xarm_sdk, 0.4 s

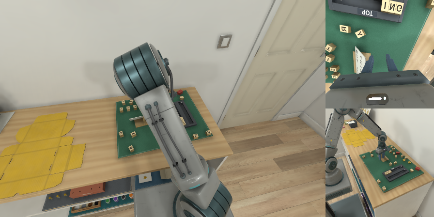R 511 47 101, -1 0 -100, -95 -32 1, 36. Base. Camera 2 134 718, 68 -14 -72, -20 -98 0
arm.set_servo_cartesian([511.3, 46.9, 101.1, 179.3, 0.3, -71.2])
arm.set_gripper_position(277)
base.move(0.0, 0.0, 0.0)

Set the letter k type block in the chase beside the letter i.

arm.set_servo_cartesian([497.4, 136.3, 99.6, 179.6, 0.1, -120.7])
